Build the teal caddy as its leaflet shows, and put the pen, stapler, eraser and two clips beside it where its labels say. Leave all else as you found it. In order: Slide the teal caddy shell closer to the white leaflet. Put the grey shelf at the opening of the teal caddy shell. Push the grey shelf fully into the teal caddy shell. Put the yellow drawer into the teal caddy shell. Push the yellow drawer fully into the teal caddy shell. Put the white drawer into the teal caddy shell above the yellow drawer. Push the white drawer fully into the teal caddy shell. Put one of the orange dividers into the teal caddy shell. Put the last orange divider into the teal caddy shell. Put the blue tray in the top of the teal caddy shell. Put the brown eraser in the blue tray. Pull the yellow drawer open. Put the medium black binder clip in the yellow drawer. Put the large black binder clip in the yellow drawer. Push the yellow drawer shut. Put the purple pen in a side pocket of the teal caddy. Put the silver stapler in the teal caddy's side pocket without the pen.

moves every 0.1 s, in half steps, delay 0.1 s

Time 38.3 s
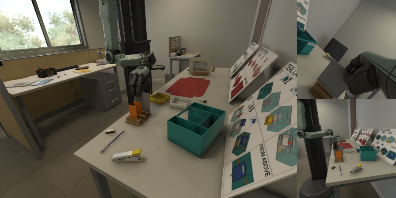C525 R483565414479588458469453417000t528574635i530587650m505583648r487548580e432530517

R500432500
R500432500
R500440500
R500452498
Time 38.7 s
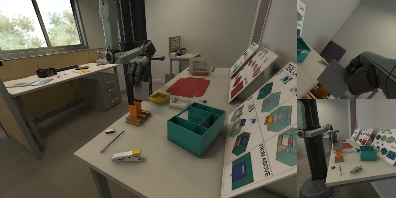C525 R483549414480588458469453417000t528574635i530587650m505583648r487548580e433530516

R500464500
R500482500
hold
hold
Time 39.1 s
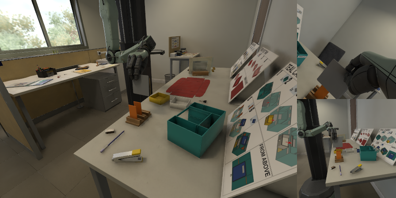C525 R483546414479588458469453417000t528574635i530587650m505583648r487548580e434530516

R500504500
R500518500e500518500
R500534500e500536500
R500542500e500544500
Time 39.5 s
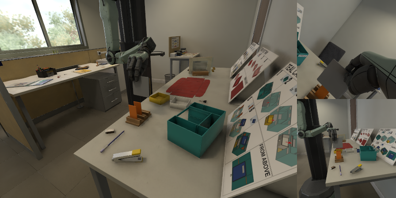C525 R483550414479588458469453417000t528574635i530587650m505583648r487548580e434534516

R500540500e500542500
R500532500e500536500
R500516500e500520500
hold
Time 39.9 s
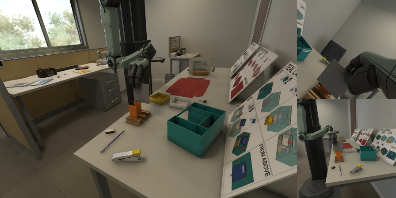C525 R483557414479588458469453417000t528574635i530587650m505583648r487548580e434541516

hold
hold
hold
R518502484510502492500
R537506466521504483500
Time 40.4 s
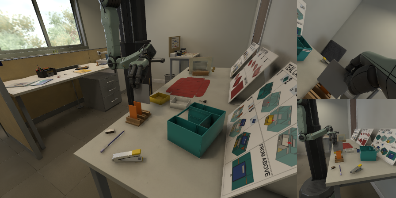C525 R484557412481590461467457416000t528574635i530587650m505583648r487548580e436541514

R551510451531504477500
R557512444536506472500
R558512442541506467500
R554514441544506464500
